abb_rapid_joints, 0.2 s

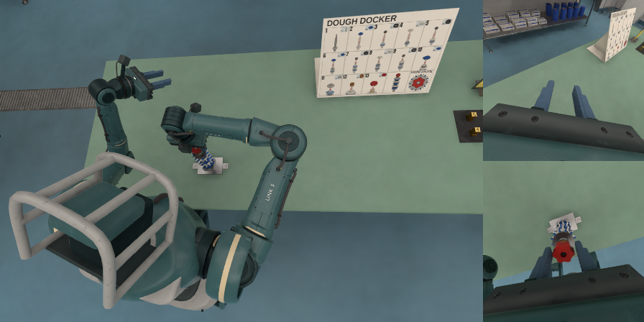R joints 99 11 -87 106 -79 92 88, 341 33 205, -1 0 -100, 14 -99 0, 44. L joints 37 18 2 119 45 -98 172, 535 202 273, 71 -44 -55, -54 -84 -1, 36. Torso joints 393. Base. Camera 101 -316 1074, 26 21 -94, 29 -95 -13
T_ROB_R: MoveAbsJ [99.4,10.9,-87.1,106.4,-79.4,91.6,88.0], vmax, fine, tool0;
T_ROB_R: g_MoveTo 44.3;
T_ROB_L: MoveAbsJ [37.2,18.2,1.6,118.5,44.8,-98.2,172.3], vmax, fine, tool0;
T_ROB_L: g_MoveTo 36.5;
Set_torso [393.0];
Set_base [0.0,0.0,0.0];

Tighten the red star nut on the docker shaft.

T_ROB_R: MoveAbsJ [97.7,11.0,-85.5,106.4,-80.5,93.1,59.7], vmax, fine, tool0;
